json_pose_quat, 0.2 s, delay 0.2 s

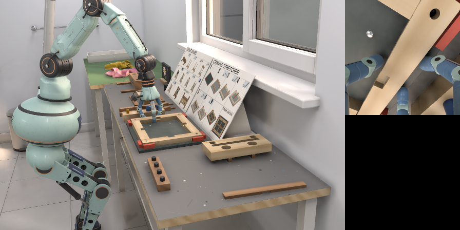R 362 -320 28, 5 -5 -100, 1 100 -5, 55, tips 0 -38 147, 29 17 145, -30 18 146. Base. Camera 46 -1919 585, 24 92 -32, 96 -26 -5
{"arm": {"position": [0.362, -0.320, 0.028], "rotation": [0.023, 0.007, 0.999, -0.024], "gripper": 0.055, "thumb": [0.000, -0.038, 0.147], "index": [0.029, 0.017, 0.145], "middle": [-0.030, 0.018, 0.146]}, "base": [0.000, 0.000, 0.000]}

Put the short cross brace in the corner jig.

{"arm": {"position": [0.360, -0.291, 0.080], "rotation": [0.021, 0.054, 0.998, -0.025], "gripper": 0.059, "thumb": [0.000, -0.037, 0.147], "index": [0.033, 0.019, 0.147], "middle": [-0.031, 0.018, 0.146]}}
